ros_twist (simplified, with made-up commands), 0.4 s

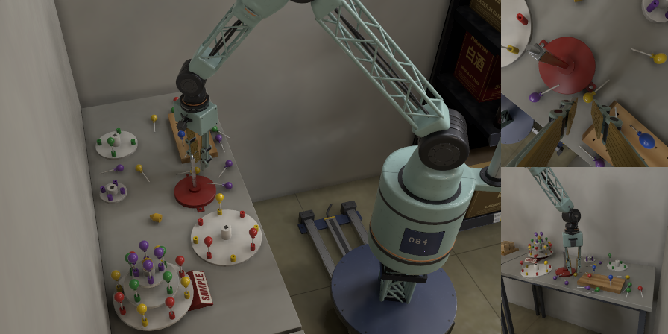R -33 -749 59, -1 0 -100, -56 -83 0, 34. Base. Camera 1373 -430 1397, -72 -7 -69, -11 99 0

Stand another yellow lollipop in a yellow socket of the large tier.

twist: {linear: {x: -0.010, y: -0.013, z: -0.015}, angular: {x: 0.02, y: -0.03, z: -0.01}}
gripper: {position: 0.034}
cmd_vel: {linear: {x: 0.000, y: 0.000}, angular: {z: 0.000}}
